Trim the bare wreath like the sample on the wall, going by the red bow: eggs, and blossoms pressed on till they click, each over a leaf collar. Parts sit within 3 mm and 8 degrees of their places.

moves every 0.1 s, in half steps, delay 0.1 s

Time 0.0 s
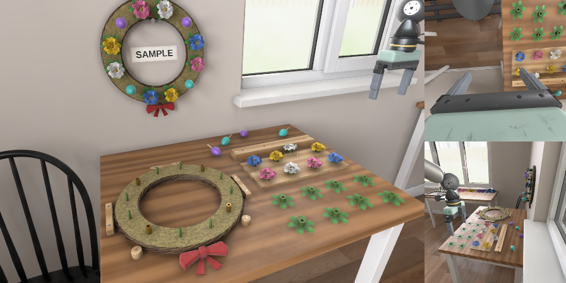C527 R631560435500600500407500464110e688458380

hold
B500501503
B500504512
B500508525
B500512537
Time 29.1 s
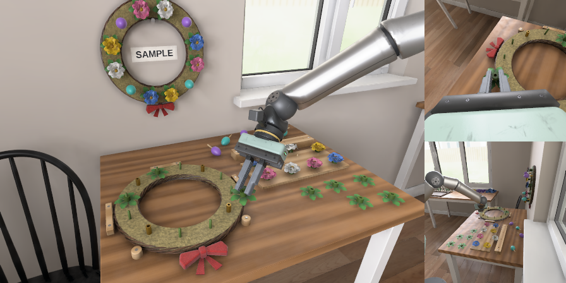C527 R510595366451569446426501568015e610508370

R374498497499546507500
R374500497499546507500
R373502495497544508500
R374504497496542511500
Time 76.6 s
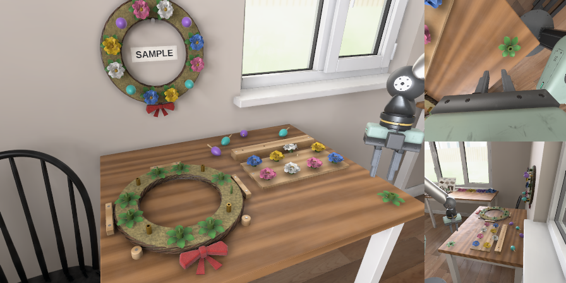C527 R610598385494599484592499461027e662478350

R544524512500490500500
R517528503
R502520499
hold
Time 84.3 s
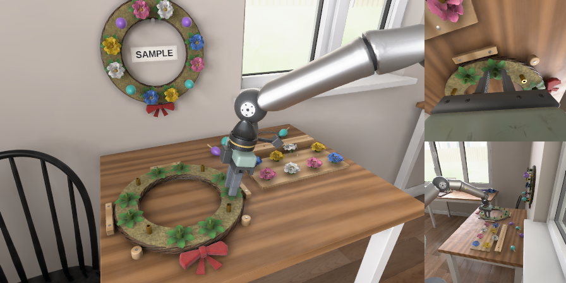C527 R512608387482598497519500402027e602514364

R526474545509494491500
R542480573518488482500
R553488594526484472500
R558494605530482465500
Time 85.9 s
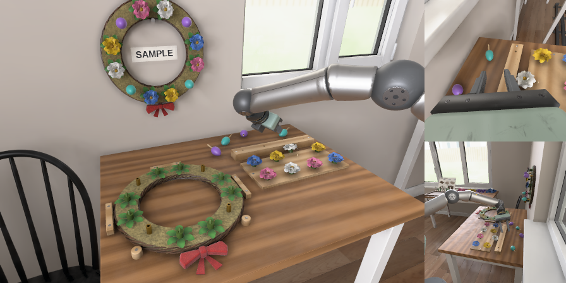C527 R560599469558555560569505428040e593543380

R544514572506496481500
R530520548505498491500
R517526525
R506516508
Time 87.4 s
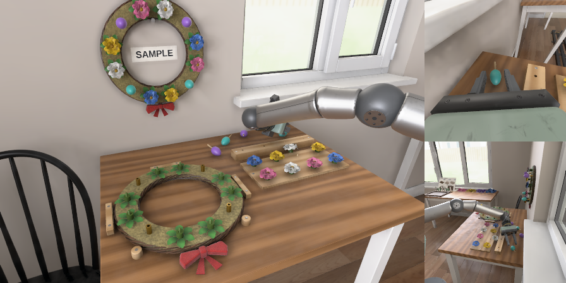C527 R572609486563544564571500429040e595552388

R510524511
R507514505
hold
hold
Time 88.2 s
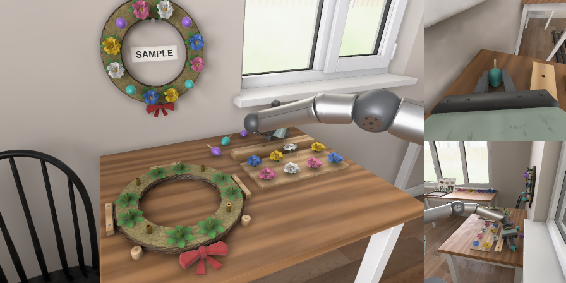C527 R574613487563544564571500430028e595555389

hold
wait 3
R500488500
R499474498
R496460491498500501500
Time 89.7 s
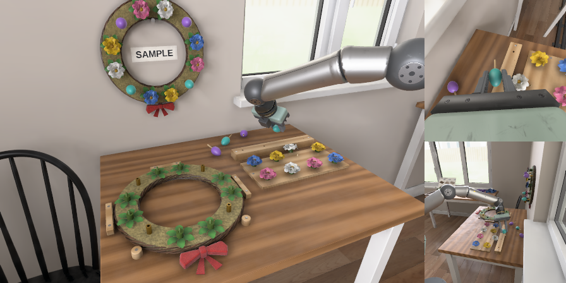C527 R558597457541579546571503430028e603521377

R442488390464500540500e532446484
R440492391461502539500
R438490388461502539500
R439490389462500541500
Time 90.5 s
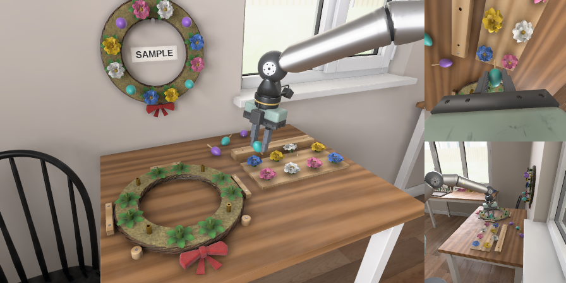C527 R532593411489599498568506427028e616505374

R440492391463502538500
R441494393464500535500
R441498393465500533500
R447504406473500527500
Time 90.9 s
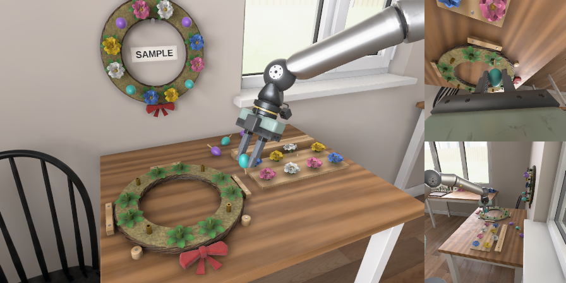C527 R519591387463589473567505426028e620503377

R459508424480500519500
R474518451487500511500
R488526479
R496518493
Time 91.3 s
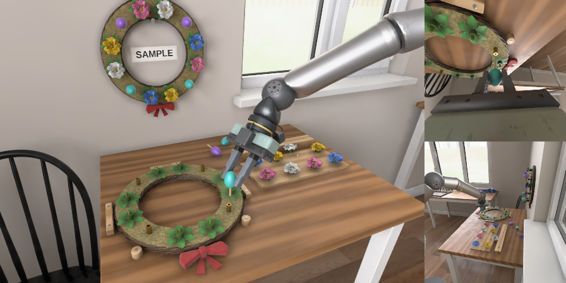C527 R510593370451577460566503425028e618507380

hold
hold
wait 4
R500502500
R501506502
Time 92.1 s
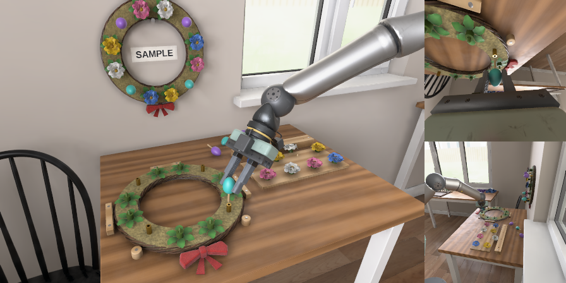C527 R509595369451577459566503425028e618508381

R501510502
R498512501
R498512501
R500512500
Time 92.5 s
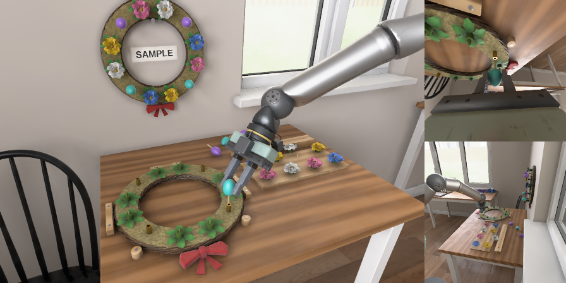C527 R509597370451577459566503425028e617509382

R500512500
R500516500
R500502500500500500500
hold
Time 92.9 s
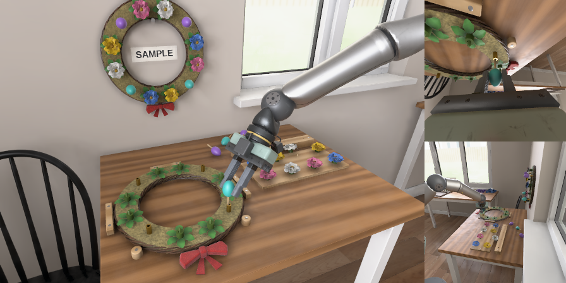C527 R509597370450576459566503425028e617509382

hold
hold
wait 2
R502494499501500497500
R502490499
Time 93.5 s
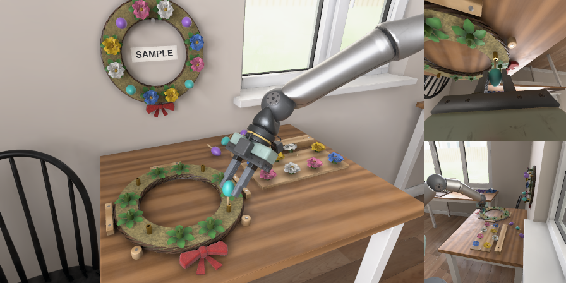C527 R509597370450577459566503425028e617509382

R500490500
hold
hold
hold
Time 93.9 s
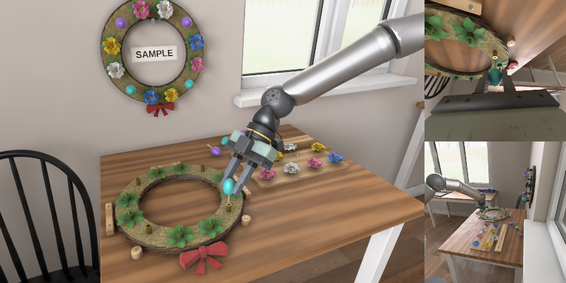C527 R510596370451577460566503425028e617508381

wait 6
R499500498
hold
hold
hold
R501502502
R503506501
R503510501
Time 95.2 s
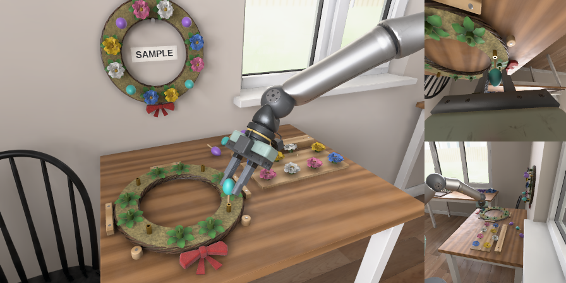C527 R510596370451577460566503425028e617508381

R500510500
R500510500
R500510500
R500510500
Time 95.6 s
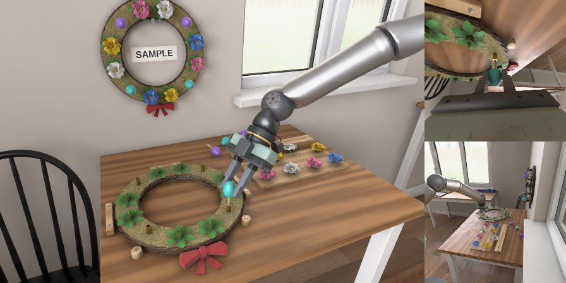C527 R510598370451577460566503425028e617509382

R500510500
R500510500
R500510500
R500510500
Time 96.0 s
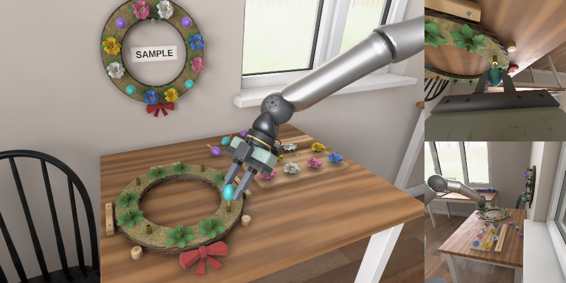C527 R510601370451577460566503425028e616510383

R500510500
R500508500
hold
R500500500500500500512
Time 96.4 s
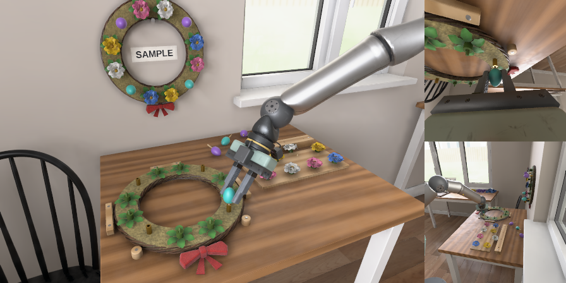C527 R510602370451577460566503425028e616511383

hold
hold
hold
hold
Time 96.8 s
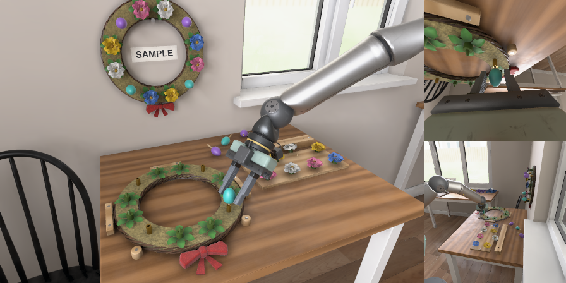C527 R510602370451577460566503425040e616511383

hold
R507480505
R511460514500502500503
R510456535500510496500
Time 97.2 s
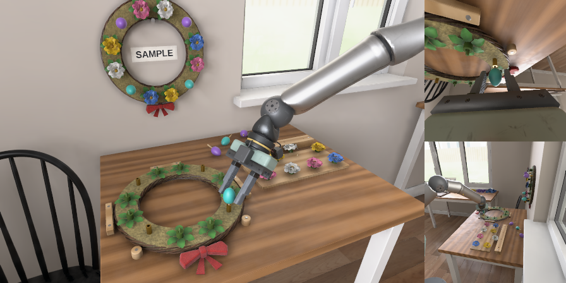C527 R511599370451577460566503425041e618509383

R503470556498522487500
R497482575500536482500
R494494583501548479500
R491500587501554479500
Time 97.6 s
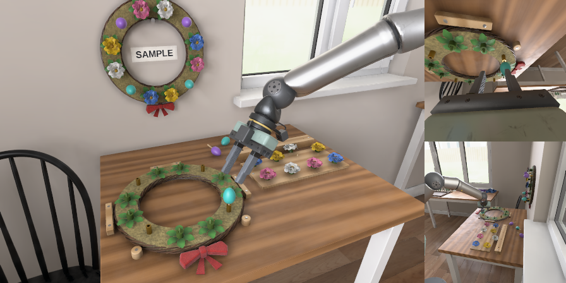C527 R511594384451582470549497413043e618506378

R492502588501554479500
R491504587502556481500
R490504585504556485500
R492506584504556489500
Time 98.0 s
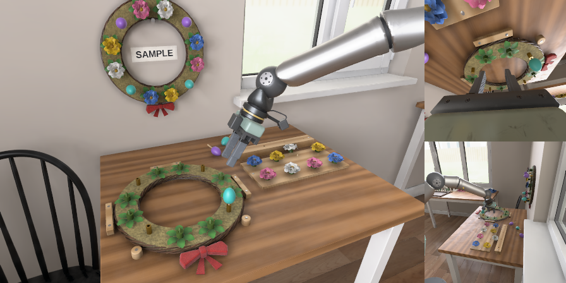C527 R510594401455588488513493401043e613508374

R493508586505558491500
R491508587506558495500
R489508588505558497500
R491510591506558499500
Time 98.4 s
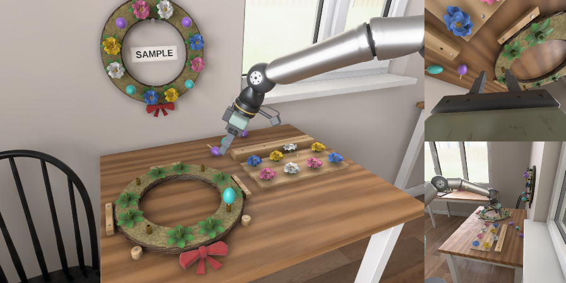C527 R508595422461591511464497407043e603516370

R491514591507556501500
R488520588506548504500
R489528581507538505500
R491534554504522505500
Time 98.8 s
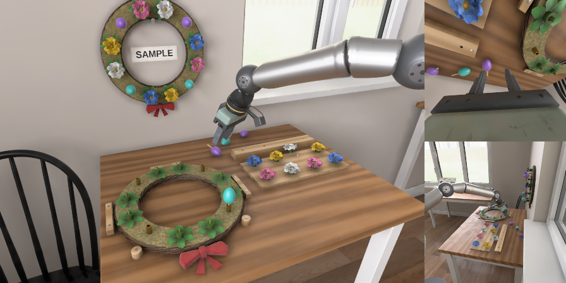C527 R506599442468590529431499427043e595530373

R493532521
R496520506
R498506501
hold
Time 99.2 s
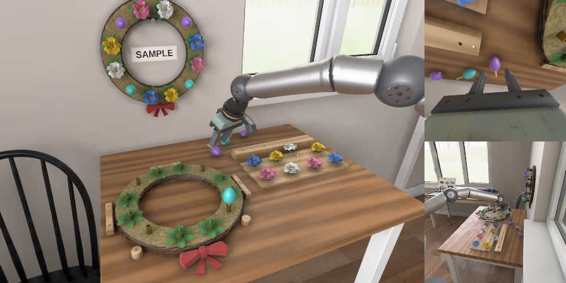C527 R505604447469589532427499432043e594534375

R500500500
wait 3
R497514504
R495530507
R495540507
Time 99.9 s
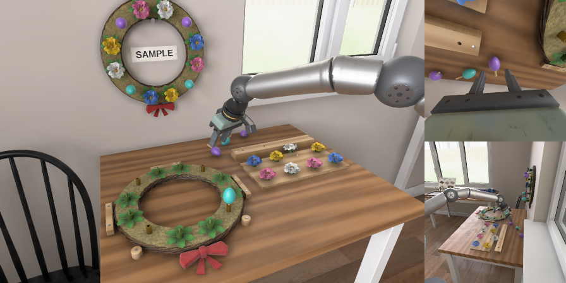C527 R504605447469589532427499432043e594535375

R494536505
R494532505
R496526506
R499514503
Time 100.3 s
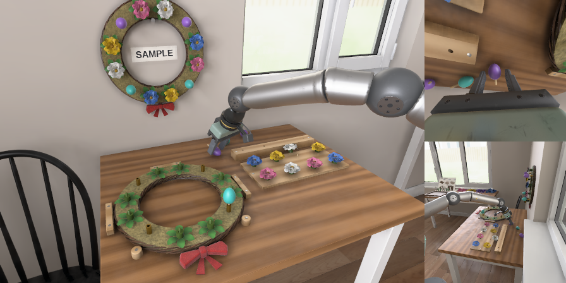C527 R503614449469589532427499432043e592542377

hold
hold
R500500500500500500460
R500500500500500500460
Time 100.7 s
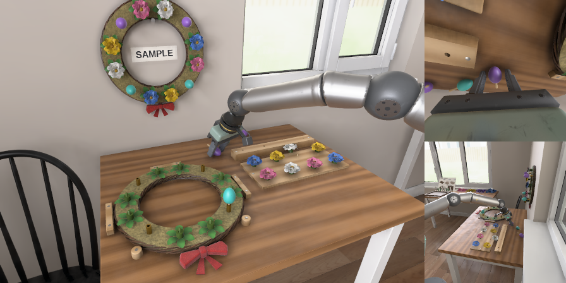C527 R503615449469589532427499432043e592542377

R500500500500500500462
hold
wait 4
R500488500
R499474498500502500500
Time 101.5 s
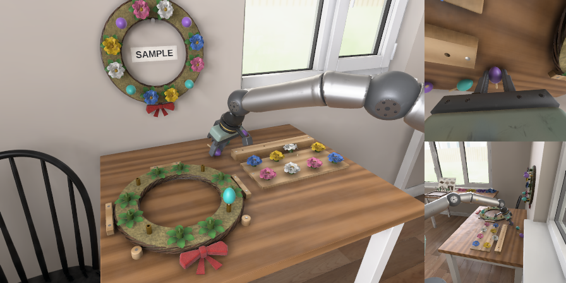C527 R503615449469589532427499432028e592542377

R497464495495504504500
R496462487489508510500
R494466478477516518500
R489470472466522526500
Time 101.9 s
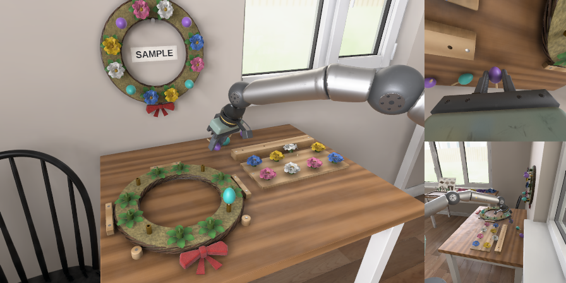C527 R502607447465589529424491436028e594537377

R489476472460526526500
R489478472458526527500
R489480472457526526500
R491482473455526522500
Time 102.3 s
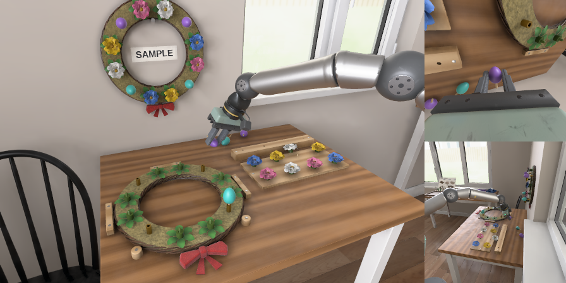C527 R500603441453587513419463456028e598532381

R489482472453524518500
R490484471452522517500
R490486471450522516500
R491484473449522514500e512504521
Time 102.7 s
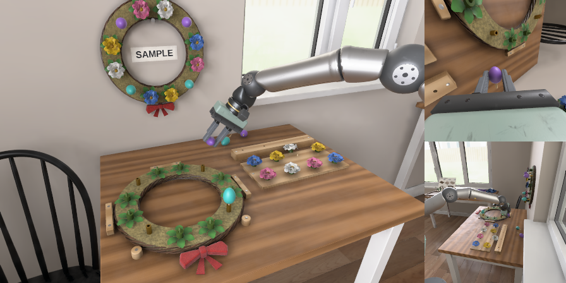C527 R497598434439579491421439493028e604530388

R491486473450520511500
R490486471449518509500
R491486473448516508500
R491486473447514506500
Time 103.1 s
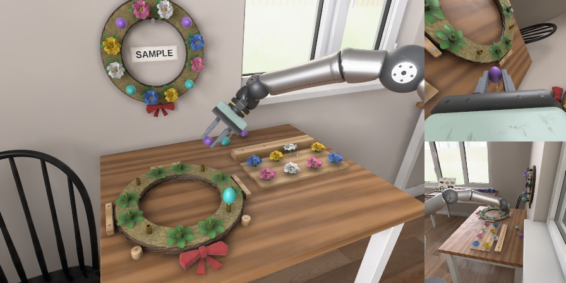C527 R495595429431568475427436526028e605532391

R493488472445512502500
R493488472445510500500
R493488472444510499500
R493490472445508498500
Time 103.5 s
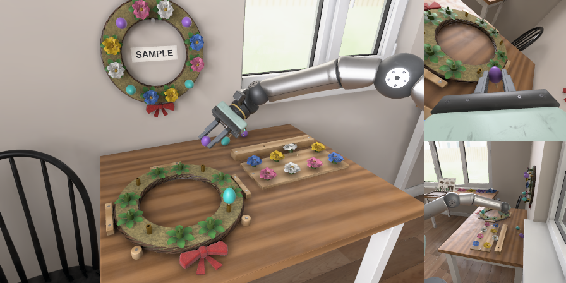C527 R493592422426550455433455560028e607539397

R493490472445504496500
R493490472446502493500
R496496473450500493500
R496502473457500494500
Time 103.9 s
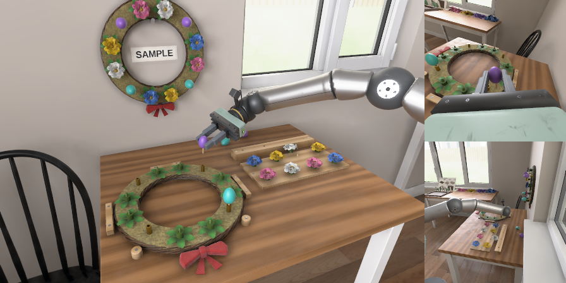C527 R492590417426533442435483574028e606546400

R496516482473500495500
R497524490
R497518495498500501500
hold
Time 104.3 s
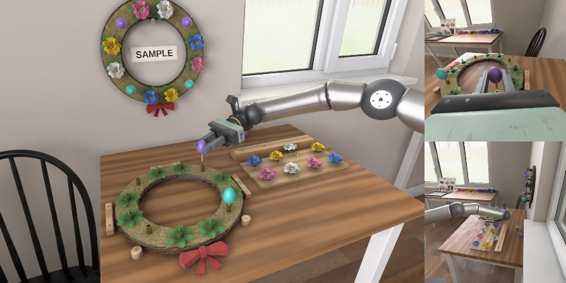C527 R491593413426522436434500576028e605552401

hold
hold
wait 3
R501502502
R502506504
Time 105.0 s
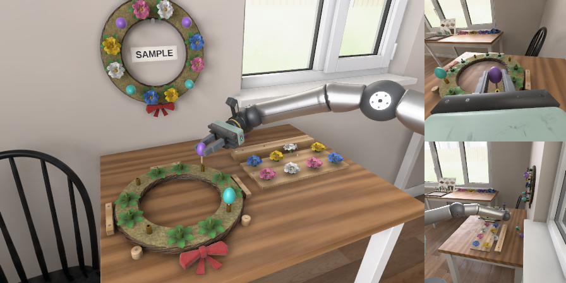C527 R491594412426522436435500576028e605552401

R504510503
R503512501
R500510500
R498510501
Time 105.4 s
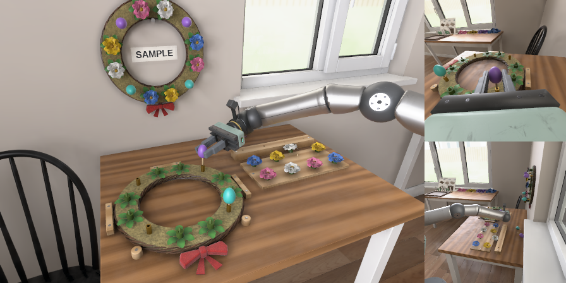C527 R491596413426522436435500576028e605554401

R500510500
R500512500
R500512500
R500512500
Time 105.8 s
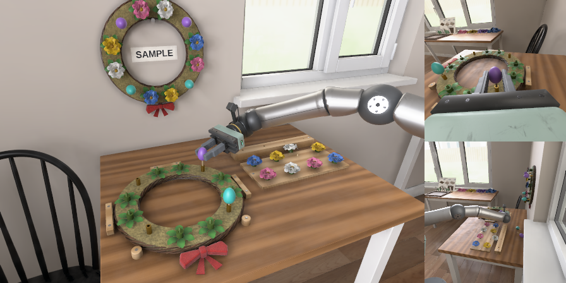C527 R491598413426522436435500576028e605555401

R500512500
R500512500
R500508500
hold
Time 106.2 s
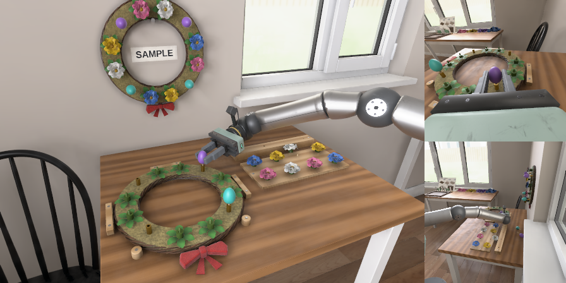C527 R491601413426522436434500576028e604557402

R500500500500500500512
hold
hold
hold
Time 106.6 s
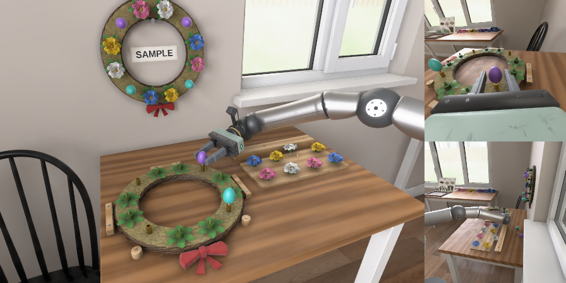C527 R491601413426522436434500576040e604557402

hold
hold
hold
R511484508
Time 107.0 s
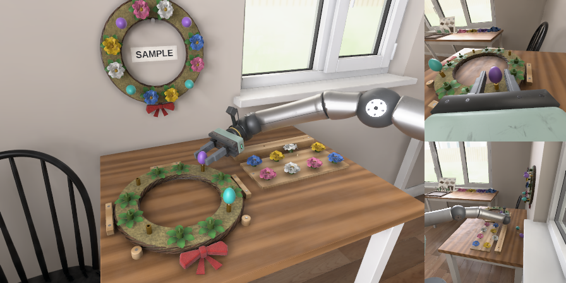C527 R491601413426522436434500576040e604557402

R521468521502500499503
R531464536513502498500
R535476550524506495500
R537486558539510492500
